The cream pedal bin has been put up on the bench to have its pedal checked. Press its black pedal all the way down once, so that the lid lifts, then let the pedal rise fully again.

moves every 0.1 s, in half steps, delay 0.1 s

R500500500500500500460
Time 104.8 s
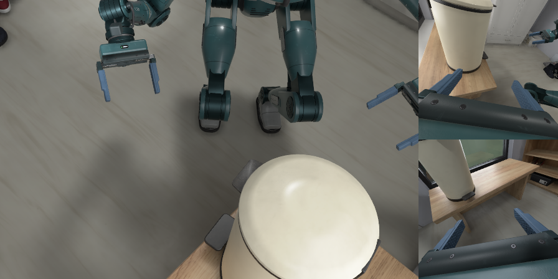C557 R470712412525549416406492467110e475731515 L614699389417545467462497592110e680702474

R510506489502500500460
R524514473504498501460
R540526453507496502460
R554536435511496501460
R562540427513496501460
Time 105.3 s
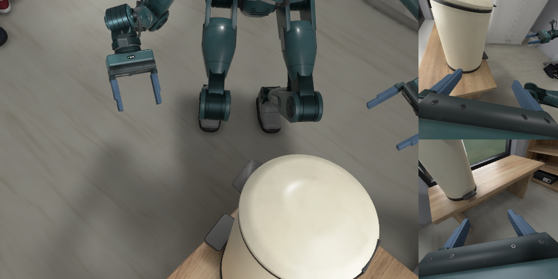C557 R476716405526552419407492465079e474732510 L614699389417545467462497592110e680702474

R566540424513494501460e508508424
R566540424511494503460e516508422
R566542424511494503460e521506420
R567542423513494501460e526502421
R566540424513494501462e530498422
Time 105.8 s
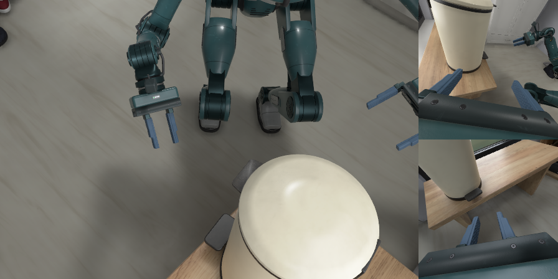C557 R493727385529561426409494460034e476734491 L614699389417545467462497592110e680702474

R567540423511494501500
R567540423511496501500
R567538423513496501500
R567538423513494501500
R563534431511494501500
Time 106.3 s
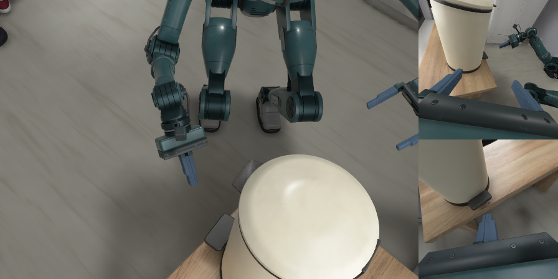C557 R511737365531569435411498455000e485732471 L614699389417545467462497592110e680702474

R555528439509496502500e542478438
R546520452509496502500e531478449
R534514465e507478461
R521508478e494484477
R508504490502500500500
